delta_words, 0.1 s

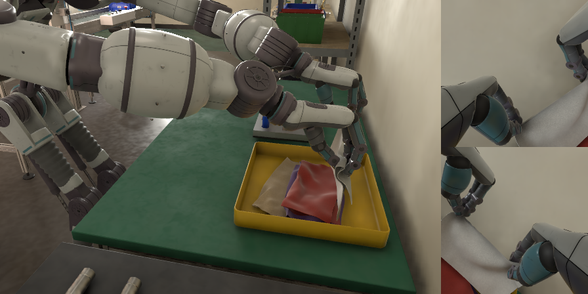R 248 357 601, 41 91 -9, 91 -42 -5, 0, tips 23 50 154, 31 68 156, 5 60 154. L 317 339 779, 41 91 -10, -84 42 35, 0, tips 21 -46 152, 30 -59 154, 5 -55 152. Base. Camera 1303, 0 47 88, 100 0 0

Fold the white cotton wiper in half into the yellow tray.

R down 5 near 1t502526489i498481492m501492496 L right 2 down 11t505465484i498523488m502507496 B500500500
